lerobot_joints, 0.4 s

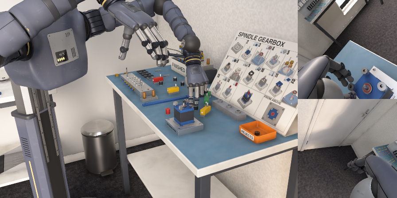R joints 100 43 -67 103 -108 97 -126, 559 -183 384, 0 0 -100, 100 0 0, 96, tips 15 -12 123, 21 106 124, 4 106 125, -13 107 122, -28 104 102. L joints 107 53 -127 103 109 -30 -21, 532 201 112, 0 1 -100, -55 84 1, 16, tips 15 -31 124, 24 -63 125, 6 -62 125, -10 -41 64, -21 -39 59. Torso joints 744. Base. Camera 939 -806 575, -47 80 -38, 87 49 -5
{"right_j1.pos": 99.8, "right_j2.pos": 43.2, "right_j3.pos": -67.4, "right_j4.pos": 102.5, "right_j5.pos": -108.3, "right_j6.pos": 97.1, "right_j7.pos": -125.7, "right_grip.pos": 100, "right_thumb_x.pos": 14.9, "right_thumb_y.pos": -12.0, "right_thumb_z.pos": 123.1, "right_index_x.pos": 21.1, "right_index_y.pos": 105.6, "right_index_z.pos": 124.2, "right_middle_x.pos": 3.9, "right_middle_y.pos": 106.3, "right_middle_z.pos": 125.3, "right_ring_x.pos": -12.5, "right_ring_y.pos": 106.7, "right_ring_z.pos": 121.6, "right_little_x.pos": -28.1, "right_little_y.pos": 104.4, "right_little_z.pos": 102.2, "left_j1.pos": 107.0, "left_j2.pos": 53.5, "left_j3.pos": -126.8, "left_j4.pos": 102.9, "left_j5.pos": 109.0, "left_j6.pos": -30.2, "left_j7.pos": -21.4, "left_grip.pos": 17, "left_thumb_x.pos": 15.1, "left_thumb_y.pos": -31.4, "left_thumb_z.pos": 124.0, "left_index_x.pos": 23.7, "left_index_y.pos": -62.6, "left_index_z.pos": 124.9, "left_middle_x.pos": 6.5, "left_middle_y.pos": -62.2, "left_middle_z.pos": 124.7, "left_ring_x.pos": -9.7, "left_ring_y.pos": -41.4, "left_ring_z.pos": 64.1, "left_little_x.pos": -21.0, "left_little_y.pos": -38.7, "left_little_z.pos": 59.1, "t1.pos": 744.1, "forward.pos": 0.0, "left.pos": 0.0, "turn_left.pos": 0.0}

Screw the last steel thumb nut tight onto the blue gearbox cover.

{"right_j1.pos": 100.0, "right_j2.pos": 43.1, "right_j3.pos": -67.4, "right_j4.pos": 102.4, "right_j5.pos": -108.3, "right_j6.pos": 97.2, "right_j7.pos": -125.8, "right_grip.pos": 100, "right_thumb_x.pos": 14.9, "right_thumb_y.pos": -12.0, "right_thumb_z.pos": 123.1, "right_index_x.pos": 21.1, "right_index_y.pos": 105.6, "right_index_z.pos": 124.3, "right_middle_x.pos": 3.9, "right_middle_y.pos": 106.3, "right_middle_z.pos": 125.3, "right_ring_x.pos": -12.6, "right_ring_y.pos": 106.7, "right_ring_z.pos": 121.6, "right_little_x.pos": -28.2, "right_little_y.pos": 104.3, "right_little_z.pos": 102.2, "left_j1.pos": 109.1, "left_j2.pos": 53.9, "left_j3.pos": -128.5, "left_j4.pos": 111.5, "left_j5.pos": 70.4, "left_j6.pos": -31.7, "left_j7.pos": 35.3, "left_grip.pos": 17, "left_thumb_x.pos": 15.2, "left_thumb_y.pos": -31.2, "left_thumb_z.pos": 124.1, "left_index_x.pos": 23.6, "left_index_y.pos": -61.8, "left_index_z.pos": 124.8, "left_middle_x.pos": 6.0, "left_middle_y.pos": -61.9, "left_middle_z.pos": 124.7, "left_ring_x.pos": -9.7, "left_ring_y.pos": -40.4, "left_ring_z.pos": 65.4, "left_little_x.pos": -20.7, "left_little_y.pos": -38.7, "left_little_z.pos": 59.1, "t1.pos": 742.9, "forward.pos": 0.0, "left.pos": -0.2, "turn_left.pos": 0.0}
